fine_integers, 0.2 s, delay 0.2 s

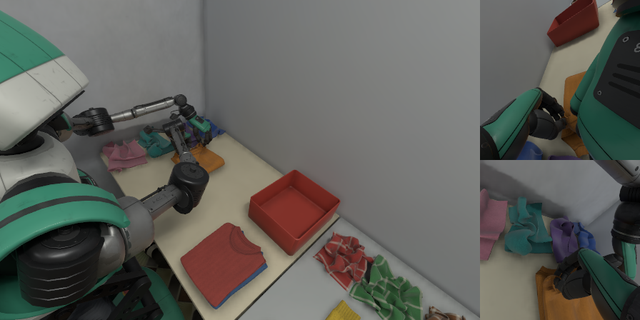R 494 272 53, 0 0 -100, 63 78 0, 0, tips 16 43 122, 21 57 125, 4 56 124, -12 53 122, -28 55 109. L 614 261 57, 0 1 -100, -57 83 1, 0, tips 16 -42 123, 21 -57 125, 4 -56 125, -12 -51 122, -27 -54 110. Base. Camera 110 -499 707, 55 54 -63, 74 -67 8
49436,27173,5297,10398,29599,20,0,1559,4344,12228,2051,5745,12484,411,5585,12400,-1230,5258,12198,-2802,5482,10947,61394,26097,5683,-9287,29996,99,0,1596,-4225,12265,2051,-5703,12548,361,-5640,12469,-1236,-5150,12176,-2723,-5351,10961,0,0,0

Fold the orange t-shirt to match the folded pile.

49442,25415,6768,10262,29627,214,0,1674,5304,11850,2038,4940,12198,422,5428,12312,-1231,5251,12198,-2794,5479,10948,61626,24379,7062,-9278,29997,102,40,1642,-5345,11826,2028,-4807,12202,401,-5310,12325,-1237,-5143,12177,-2717,-5347,10962,1,-22,1
